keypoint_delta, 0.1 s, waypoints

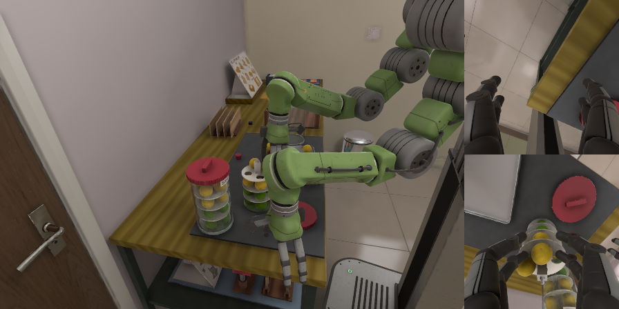R 96 465 733, -12 99 -2, 18 0 -98, 46, tips 18 -31 147, 18 31 147, -18 31 146, -18 -31 146. L 83 544 438, 0 100 0, -20 -1 98, 126, tips 18 74 147, 18 -74 147, -18 -74 147, -18 74 147. Base. Camera 632, -4 50 87, 100 8 0

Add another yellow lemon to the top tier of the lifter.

R510480500499500504500500495t500499500i500500500m500501500r500500500 L500500500
